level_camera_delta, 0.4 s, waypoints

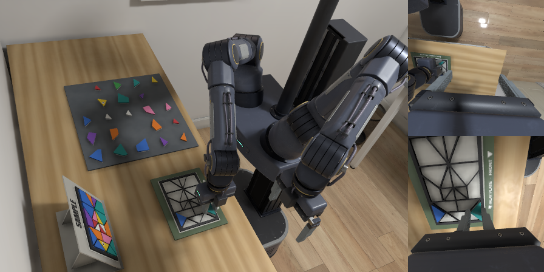R 179 969 631, 0 100 0, 91 0 41, 24. L 323 728 472, 0 100 0, 43 0 -90, 110. Base. Camera 1000, 12 71 69, 99 -16 0

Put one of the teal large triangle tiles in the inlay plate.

R500505500500500500491 L500500500 B500500500
